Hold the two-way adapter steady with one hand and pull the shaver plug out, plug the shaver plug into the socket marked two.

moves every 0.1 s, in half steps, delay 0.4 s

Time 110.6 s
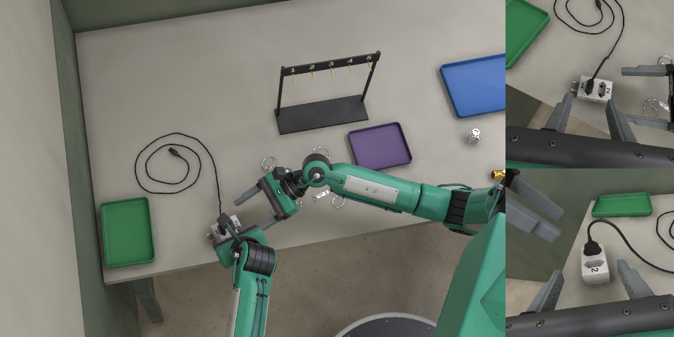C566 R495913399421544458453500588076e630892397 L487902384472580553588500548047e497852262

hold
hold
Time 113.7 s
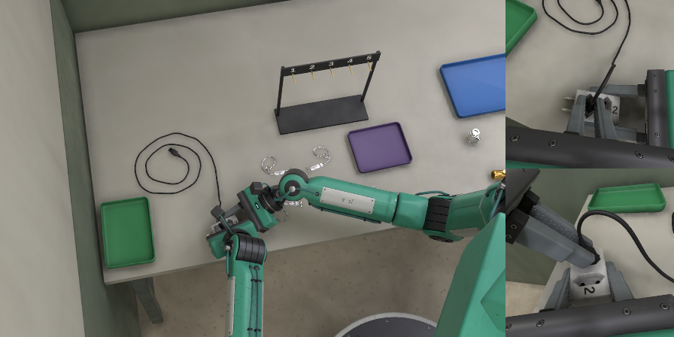C566 R483923394421544458453499588044e617893393 L482915393472579554588500547013e502856272

R502508499 L503464500
R502504499500500500500 L500474500
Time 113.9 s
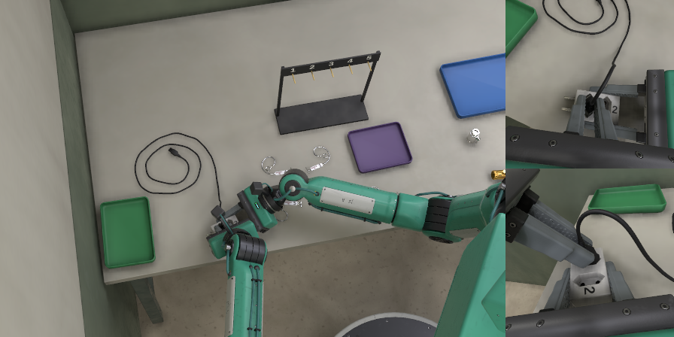C566 R483923394420544458453499588045e617893392 L482915393472580553588500547013e501856272

hold
L500492497
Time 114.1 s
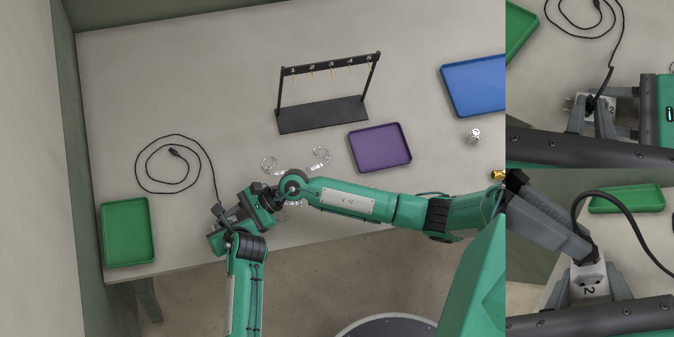C566 R483923394421545459453499588045e617893392 L483910393472579554589500547013e500854272

hold
hold
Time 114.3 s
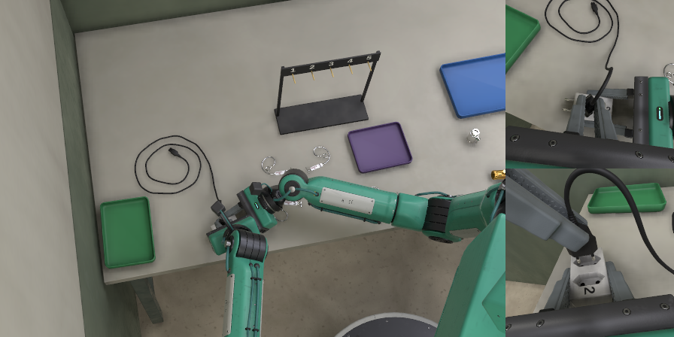C566 R483923394421544459453499588044e617893392 L483907393472579554589500546013e499853271

hold
L512498506
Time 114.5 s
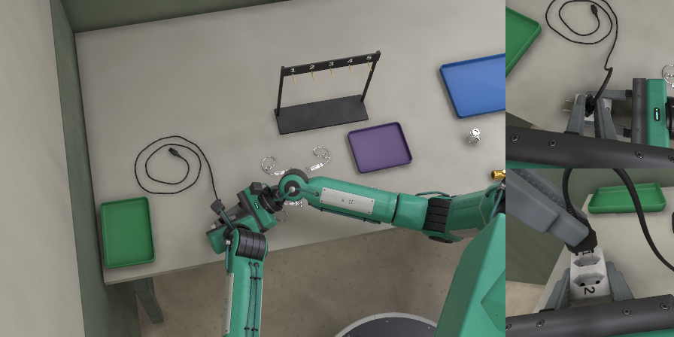C566 R483923394421545459453499588044e617893392 L483906393472580554589500546013e498852271

L521498512
L527500513
L524502512
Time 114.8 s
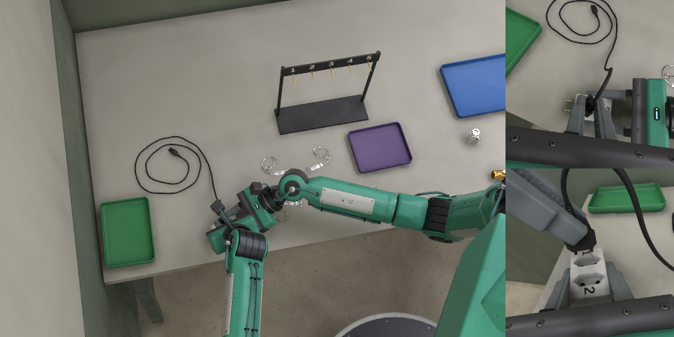C566 R483923394421545459453499588044e617893392 L483906393472579554589500546013e498852271

L518504507
L510508503
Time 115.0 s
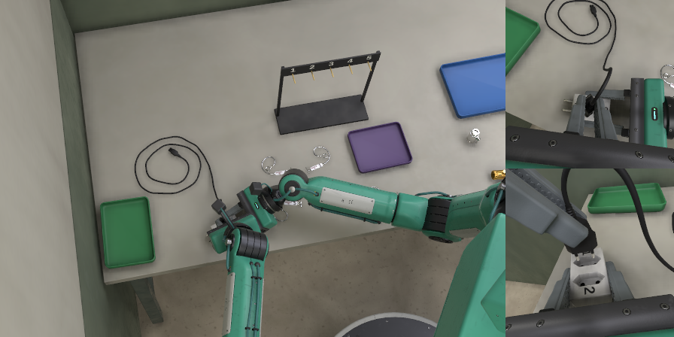C566 R483923394421545459453499588044e617893392 L484906394472579554589499546013e499852271

L504514499
L502518499
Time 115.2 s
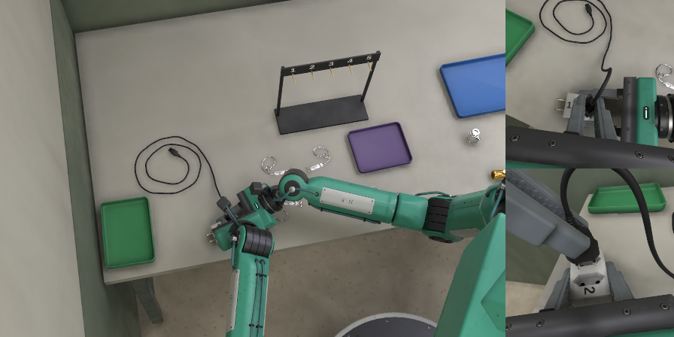C566 R483923394421544459453499588044e617893392 L487906395472580554589500546013e499853273

L502518499
L502520499
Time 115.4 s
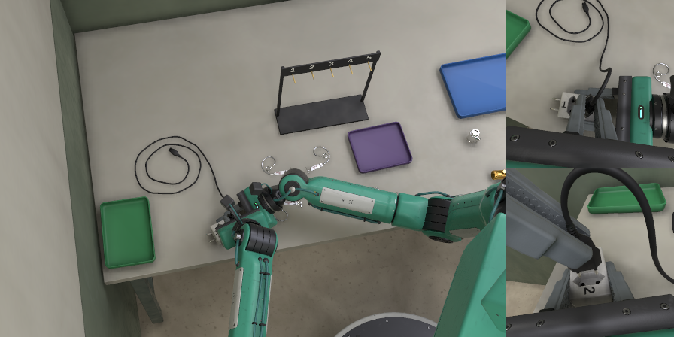C566 R483923394421544459453499588044e617893392 L488907396472580554589500546013e500854274

L500522497
L500522497e505504504
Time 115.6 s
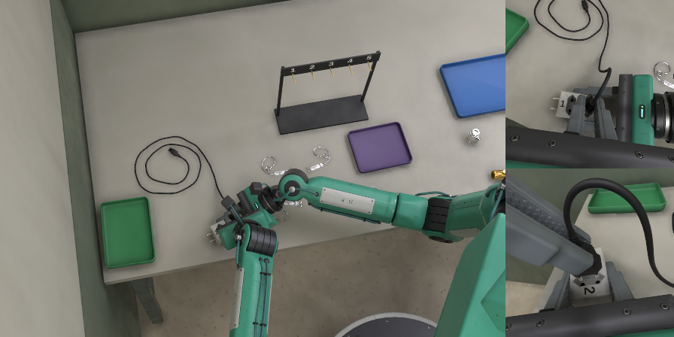C566 R483923394421545459453499588044e617893392 L488908396472579554589500546013e501855274

L502526499e505504506
L502530499500500500500
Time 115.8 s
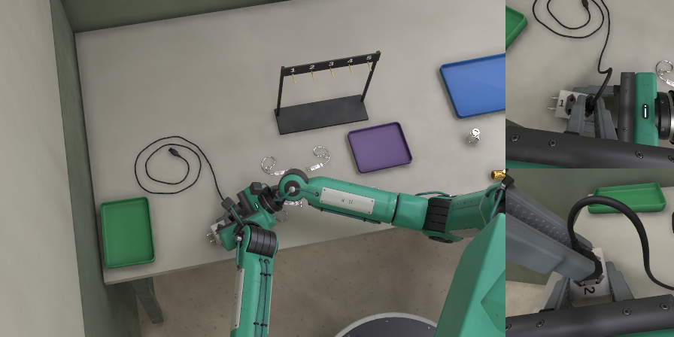C566 R483923394421545459453499588044e617893392 L488910396472579554589500546013e502856274

L502526499
L502528499
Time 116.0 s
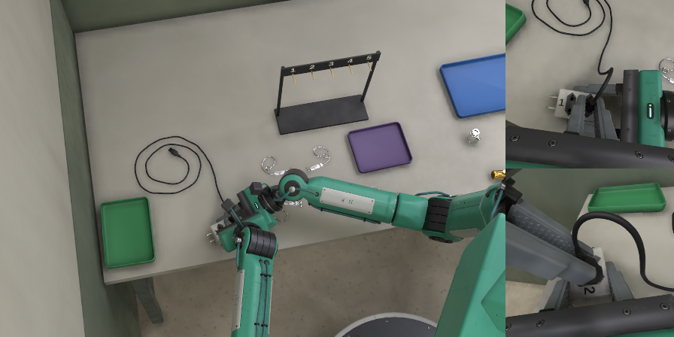C566 R483923394421544459453499588044e617893392 L488912396472579554589500546013e502857274

L502522499
hold
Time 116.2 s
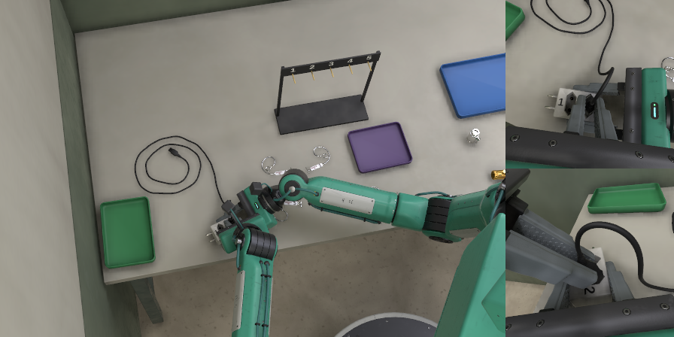C566 R483923394421544459453499588044e617893392 L488914396472579554589500546013e503857275

L502512499
L502504499
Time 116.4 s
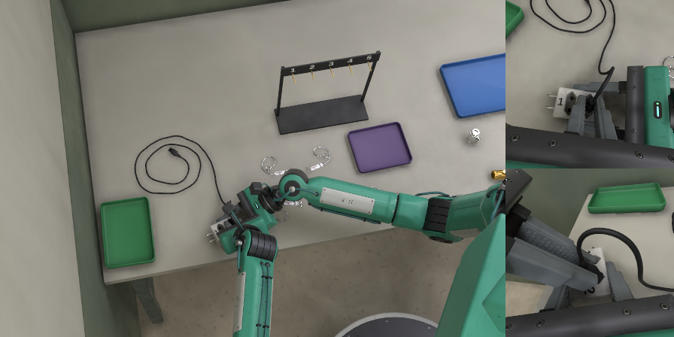C566 R483923394421544459453499589044e617893392 L488916396471578555589500546013e503857275

L502498499
L502492499
hold
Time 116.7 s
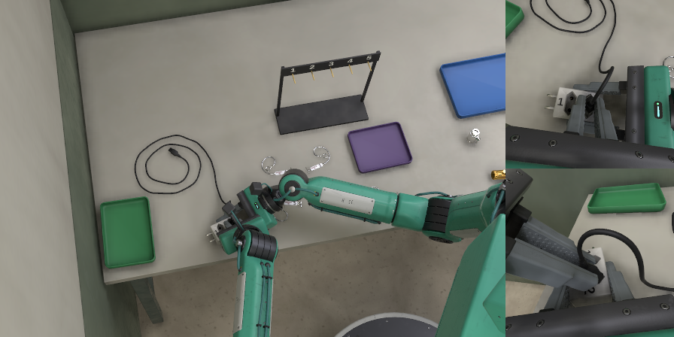C566 R483923394421544459453499589044e616893392 L488916396471578555589500546013e503858275

hold
R502504499500500500520 L503492498500500500510
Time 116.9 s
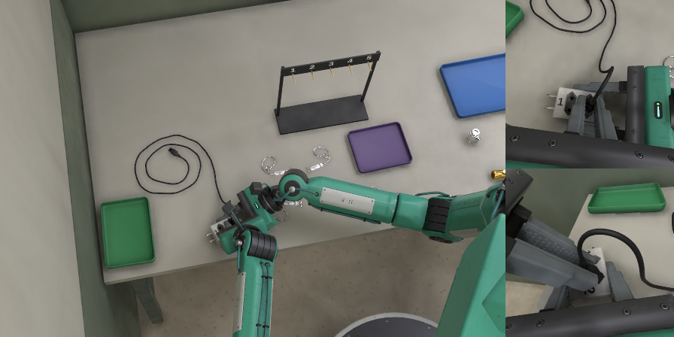C566 R483923394421544459453499589044e617893392 L488916396471579555589500546013e503858275

hold
hold
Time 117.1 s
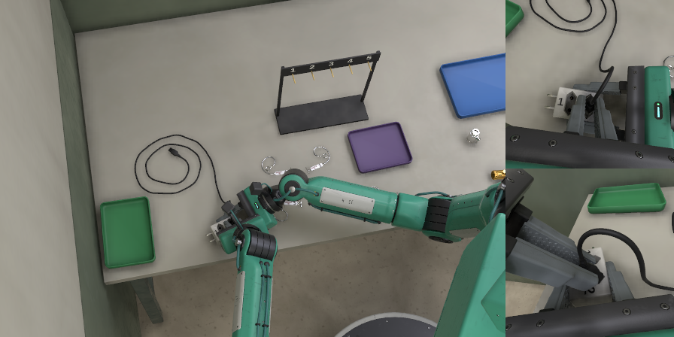C566 R483923394421544459453499588044e617893392 L488916396472579554589500546013e503857275

hold
R503496500500500500503 L502496496500500500503
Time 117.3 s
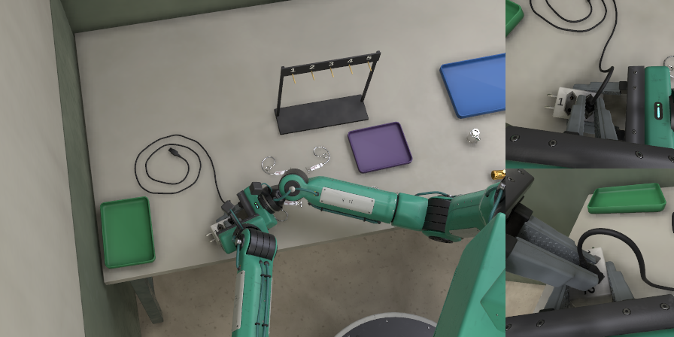C566 R483923394421544458453499588044e617893392 L488916396472579554589500546013e503857275

R515488507 L504486489
R530478513501500502506 L510470480500500500505
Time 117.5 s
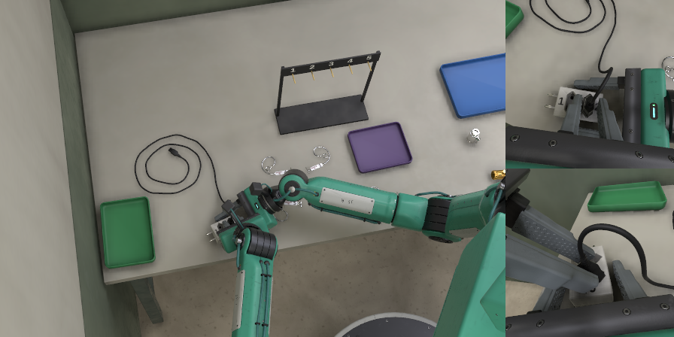C566 R483924394421544458453500588064e617893392 L488915397472579554589500546023e503857275

R547462520 L516452468
R558446524500500500507 L523434461500500500507e475480463
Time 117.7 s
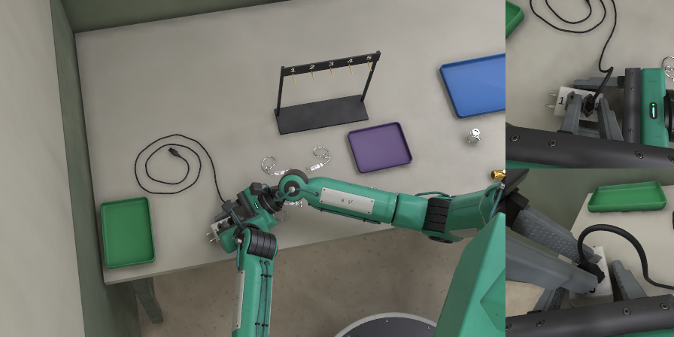C566 R483924394421544458453500588064e617893392 L488915396472579554589500546023e503857275

R563428531 L523422453e472474459
R560418530500500500505 L523414453500500500505e473472460
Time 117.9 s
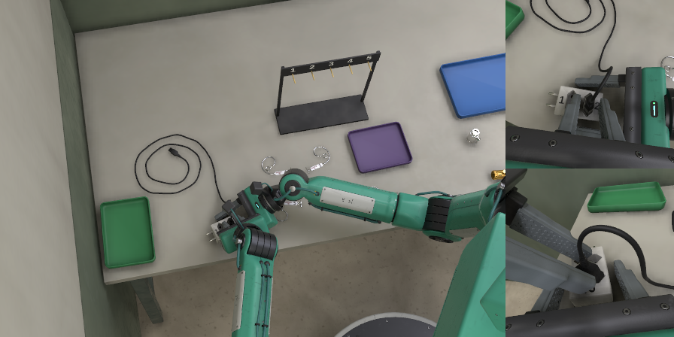C566 R484923394421544458453500588067e618893393 L489914396472579554589500546026e502857274

R549422523 L522422459e479474468
R536432515 L516434468e483476477
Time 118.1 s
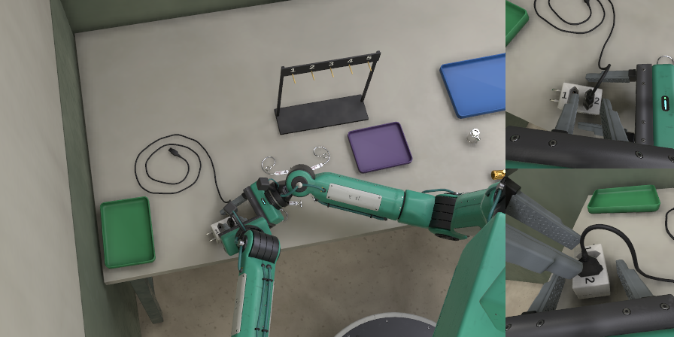C566 R488920397420544459453499589073e623893394 L490909393472579554589500546031e501856271

R519458509 L510464480e489486488
L504488492
